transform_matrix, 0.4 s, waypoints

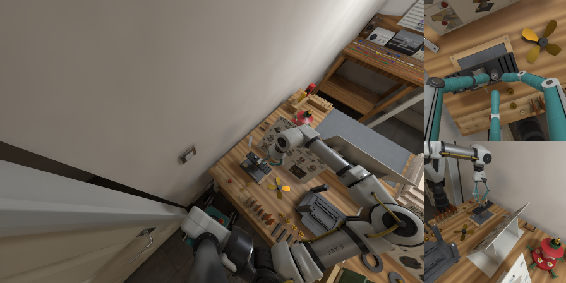R 511 -91 207, 3 -2 -100, -90 -43 -2, 25, tips 0 -18 199, 16 9 199, -17 9 199. Base. Camera 85 27 1024, 39 26 -88, 54 -84 -1
matrix: 0.428 -0.903 0.031 0.511 -0.903 -0.429 -0.021 -0.091 0.032 -0.019 -0.999 0.207; gripper: 0.025; thumb: 0.000 -0.018 0.199; index: 0.016 0.009 0.199; middle: -0.017 0.009 0.199
base: 0.000 0.000 0.000

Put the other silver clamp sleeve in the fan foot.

matrix: 0.427 -0.904 -0.002 0.515 -0.904 -0.427 -0.001 -0.092 0.000 0.002 -1.000 0.173; gripper: 0.024; thumb: 0.000 -0.019 0.199; index: 0.016 0.009 0.198
